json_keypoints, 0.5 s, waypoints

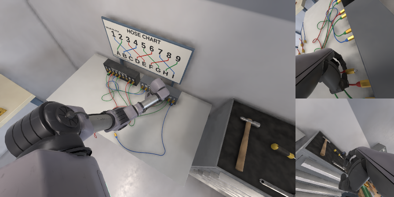R 406 -311 296, 48 -15 -86, 87 20 45, 12, tips 16 27 109, 23 66 110, 5 44 74, -11 40 66, -27 37 59. L 458 405 40, 29 -30 -91, 70 -58 41, 0, tips 14 -35 108, 21 -54 109, 5 -45 63, -12 -43 56, -28 -41 51. Base. Head 59 62. Camera 193 55 896, 24 40 -88, 86 -51 0
{"right": {"points": [348.9, -292.4, 399.5, 392.2, -314.1, 288.6, 420.3, -307.6, 302.9], "thumb": [15.7, 27.5, 108.6], "index": [22.6, 65.9, 109.9], "middle": [5.0, 43.6, 74.0], "ring": [-11.3, 40.1, 66.1], "little": [-27.0, 37.4, 59.2]}, "left": {"points": [423.5, 440.1, 149.3, 465.5, 398.8, 44.3, 451.4, 410.4, 36.0], "thumb": [14.2, -35.1, 107.7], "index": [21.5, -53.9, 109.4], "middle": [5.0, -45.3, 62.6], "ring": [-11.8, -42.6, 55.7], "little": [-27.8, -40.5, 50.8]}, "base": [0.0, 0.0, 0.000], "head": [1.033, 1.083]}

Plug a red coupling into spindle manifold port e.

{"right": {"points": [348.8, -292.5, 399.5, 392.0, -314.2, 288.5, 420.3, -307.6, 302.9], "thumb": [15.8, 27.3, 108.6], "index": [23.2, 65.9, 109.9], "ring": [-11.4, 40.1, 65.7], "little": [-27.0, 37.6, 58.6]}, "left": {"points": [426.5, 442.1, 149.5, 469.1, 401.3, 44.5, 454.6, 413.0, 36.0], "thumb": [17.2, -41.1, 105.6], "index": [21.5, -47.8, 106.3], "ring": [-11.7, -43.6, 55.7], "little": [-27.6, -40.6, 50.7]}, "head": [1.030, 1.083]}
